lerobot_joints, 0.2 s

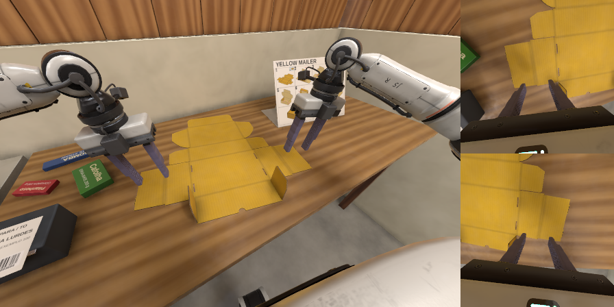R joints 81 68 -64 99 -84 104 -144, 442 -362 103, 0 13 -99, -6 -99 -13, 60. L joints 102 30 -92 94 -75 87 -119, 469 86 102, -1 -12 -99, -6 -99 13, 60. Torso joints 256. Base. Head -19 43. Camera 149 -27 430, 69 -24 -68, -33 -94 0
{"right_j1.pos": 81.2, "right_j2.pos": 67.6, "right_j3.pos": -64.2, "right_j4.pos": 98.6, "right_j5.pos": -84.2, "right_j6.pos": 104.2, "right_j7.pos": -144.4, "right_grip.pos": 47, "left_j1.pos": 102.2, "left_j2.pos": 29.8, "left_j3.pos": -92.1, "left_j4.pos": 93.5, "left_j5.pos": -75.3, "left_j6.pos": 87.2, "left_j7.pos": -119.5, "left_grip.pos": 47, "t1.pos": 255.6, "forward.pos": 0.0, "left.pos": 0.0, "turn_left.pos": 0.0, "pan.pos": -19.2, "tilt.pos": 42.8}

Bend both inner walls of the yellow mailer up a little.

{"right_j1.pos": 80.4, "right_j2.pos": 65.3, "right_j3.pos": -65.5, "right_j4.pos": 88.6, "right_j5.pos": -90.0, "right_j6.pos": 103.6, "right_j7.pos": -153.4, "right_grip.pos": 47, "left_j1.pos": 100.6, "left_j2.pos": 30.9, "left_j3.pos": -93.8, "left_j4.pos": 87.2, "left_j5.pos": -78.1, "left_j6.pos": 88.6, "left_j7.pos": -127.1, "left_grip.pos": 47, "t1.pos": 255.5, "forward.pos": 0.0, "left.pos": 0.0, "turn_left.pos": 0.0, "pan.pos": -19.2, "tilt.pos": 42.8}
